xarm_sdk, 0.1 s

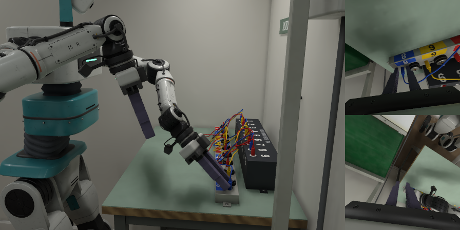R 397 -288 1029, 32 12 -94, -34 94 0, 22. L 606 -130 829, 69 -18 -71, 25 97 0, 26. Base. Camera 551 -1053 1251, -12 97 -22, 99 12 1
right.set_servo_cartesian([397.2, -287.5, 1029.5, 179.7, 20.0, -160.3])
right.set_gripper_position(146)
left.set_servo_cartesian([605.8, -130.5, 829.4, 179.9, 45.1, 165.5])
left.set_gripper_position(175)
base.move(0.0, 0.0, 0.0)

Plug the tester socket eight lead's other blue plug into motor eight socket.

right.set_servo_cartesian([397.1, -287.6, 1029.2, 179.7, 20.0, -160.3])
left.set_servo_cartesian([605.0, -130.1, 831.0, 179.8, 45.0, 165.5])
left.set_gripper_position(176)
base.move(0.1, -0.1, 0.0)
